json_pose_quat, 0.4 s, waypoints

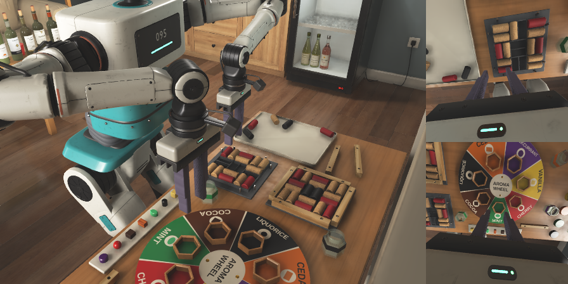R 400 -300 167, 0 0 -100, -17 -99 0, 40. L 315 102 66, 0 0 -100, -8 -100 0, 52. Base. Camera 688 -774 668, -38 75 -55, 89 45 -1
{"right": {"position": [0.400, -0.300, 0.167], "rotation": [0.001, 0.996, -0.085, 0.000], "gripper": 0.040}, "left": {"position": [0.315, 0.102, 0.066], "rotation": [0.002, 0.999, -0.038, 0.001], "gripper": 0.052}, "base": [0.000, 0.000, 0.000]}

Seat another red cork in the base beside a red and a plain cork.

{"right": {"rotation": [0.002, 0.996, -0.085, 0.000]}, "left": {"position": [0.317, 0.264, 0.057], "rotation": [-0.002, 0.999, -0.033, -0.001]}}
